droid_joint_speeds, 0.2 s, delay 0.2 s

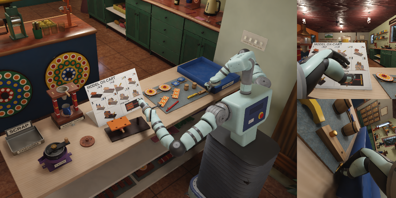R joints 114 53 -133 112 -153 68 -95, 533 -257 812, -3 -34 -94, 100 -8 0, 0, tips 13 32 104, 14 47 105, 5 37 62. L joints -3 68 15 109 83 -18 44, 533 423 979, 61 -60 -52, -79 -42 -44, 30, tips 13 -18 104, 18 -60 105, 3 -60 105. Torso joints 193. Base. Camera -628 1283 2088, 63 -49 -60, -59 -81 4

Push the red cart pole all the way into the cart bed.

[0.00, 0.00, 0.00, 0.00, 0.00, 0.00, 0.00, 1.00, 0.000, 0.000, 0.000, 0.000, 0.000, 0.000, 0.000, 0.000, -0.013, 0.00, 0.00, 0.00, 0.00, -0.01, 0.00, 0.00, 0.63, 0.000, 0.000, 0.000, 0.000, 0.000, 0.000, 0.000, 0.000, 0.000, 0.000, 0.000, 0.000, 0.00]
